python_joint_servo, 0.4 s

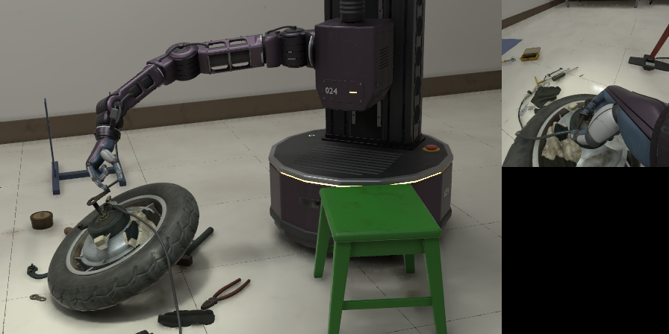R joints 86 61 -109 55 -55 39 -145, 590 -415 285, 15 66 -73, 74 -57 -36, 18, tips 14 16 105, 12 58 105, 6 37 55, -8 35 49, -18 33 45. Torso joints 35. Camera 1852 735 877, -81 -48 -32, -50 87 -4
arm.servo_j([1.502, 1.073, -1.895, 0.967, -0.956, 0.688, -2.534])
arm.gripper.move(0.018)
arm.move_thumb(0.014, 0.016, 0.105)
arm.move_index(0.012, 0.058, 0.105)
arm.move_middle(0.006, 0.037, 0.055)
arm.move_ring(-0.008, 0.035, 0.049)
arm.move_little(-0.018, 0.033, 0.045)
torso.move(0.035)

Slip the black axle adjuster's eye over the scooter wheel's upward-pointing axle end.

arm.servo_j([1.494, 1.079, -1.895, 0.979, -0.958, 0.676, -2.533])
arm.gripper.move(0.004)
arm.move_thumb(0.014, 0.024, 0.104)
arm.move_index(0.013, 0.050, 0.104)
arm.move_ring(-0.008, 0.036, 0.048)
arm.move_little(-0.017, 0.033, 0.045)
